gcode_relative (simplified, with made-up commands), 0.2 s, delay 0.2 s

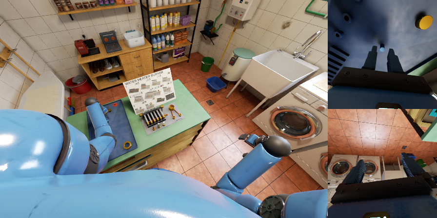R 389 -410 1107, 37 -23 -90, 53 85 1, 94. L 424 581 925, 0 0 -100, 94 -33 0, 29. Base. Camera 100 16 1718, 55 13 -82, 23 -97 0

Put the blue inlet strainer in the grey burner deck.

T2 G91 G1 X0.0 Y-0.3 Z-4.0
